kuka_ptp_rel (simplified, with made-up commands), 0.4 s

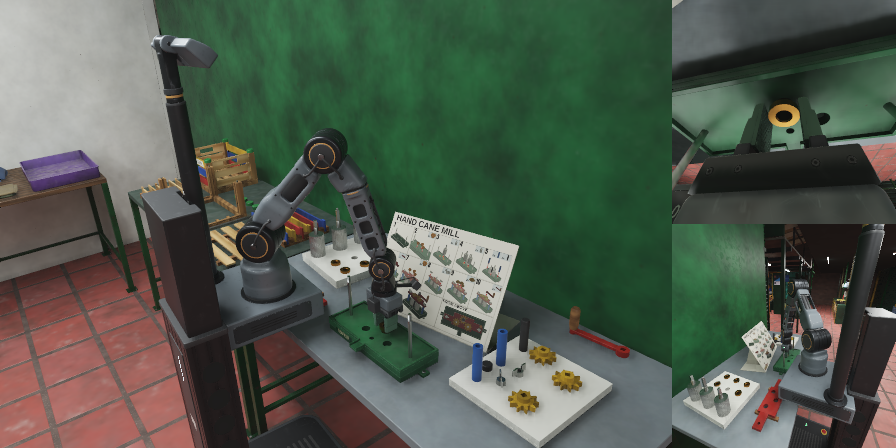R joints 42 33 130 -1 16 -45, 306 -226 61, 0 -1 -100, 6 -100 1, 35. Torso joints 577. Base. Camera -403 -1252 918, 45 80 -40, 85 -51 -7

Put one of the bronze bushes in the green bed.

PTP_REL {A1 0.13, A2 2.34, A3 -0.75, A4 -0.05, A5 -1.57, A6 -0.08}
GRIP(27.0)
